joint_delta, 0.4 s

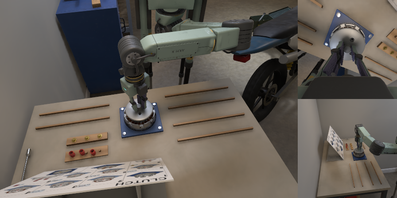R joints -45 110 77 114 66 93 65, 631 -118 105, 0 0 -100, 68 -73 0, 20. Torso joints 617. Base. Camera 1059 -29 661, -63 -7 -77, -7 100 -4

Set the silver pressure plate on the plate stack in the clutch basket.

R500485522517523481492492 B500500500
